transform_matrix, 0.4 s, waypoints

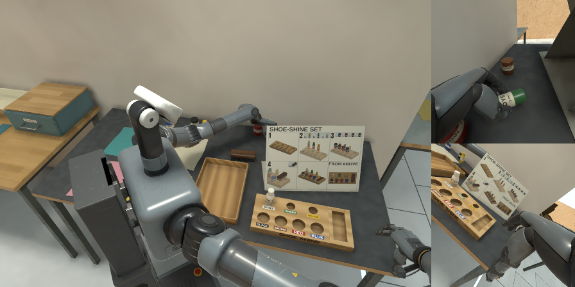R 614 -415 175, 9 15 -98, 51 84 17, 96, tips 17 -13 122, 29 106 123, 6 107 125, -18 107 121. L 734 322 41, 3 -47 -88, -100 1 -4, 27, tips 17 -25 123, 25 -68 124, 6 -68 124, -13 -42 57. Base. Camera -25 -545 994, 33 68 -66, 89 -46 -3
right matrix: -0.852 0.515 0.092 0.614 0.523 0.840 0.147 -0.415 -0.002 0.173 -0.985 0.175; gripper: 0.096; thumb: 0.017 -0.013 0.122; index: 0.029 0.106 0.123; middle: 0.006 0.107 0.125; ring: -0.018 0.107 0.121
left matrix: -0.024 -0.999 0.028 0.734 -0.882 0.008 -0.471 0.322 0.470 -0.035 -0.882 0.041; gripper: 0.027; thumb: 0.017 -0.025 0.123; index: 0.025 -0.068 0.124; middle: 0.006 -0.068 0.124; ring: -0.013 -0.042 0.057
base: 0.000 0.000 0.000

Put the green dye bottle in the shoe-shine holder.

left matrix: -0.024 -0.999 0.028 0.732 -0.882 0.008 -0.471 0.321 0.470 -0.036 -0.882 0.059; gripper: 0.012; thumb: 0.019 -0.043 0.118; index: 0.024 -0.059 0.121; middle: 0.006 -0.059 0.121
